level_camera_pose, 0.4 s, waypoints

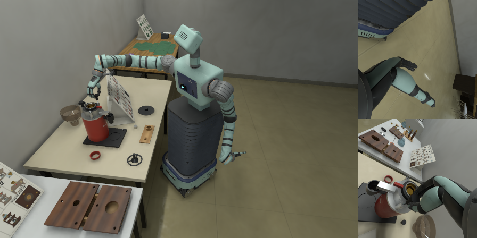R -464 617 979, 0 100 -3, -51 -2 -86, 19, tips 12 22 104, 17 54 105, 4 54 105. L 528 1051 953, 97 -7 22, 7 -82 -57, 81, tips 13 10 103, 18 -89 104, 3 -90 105. Base. Camera 1633, 3 62 79, 100 -5 0
R384654495500600497449498414019t500500500i500500500m500500500 L632763488597493522507418443081t500500500i500500500m500500500 B500500500

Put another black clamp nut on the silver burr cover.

R384659495500600497449498414005t501517495i500488496m500495498 L632763488597494522508419442081
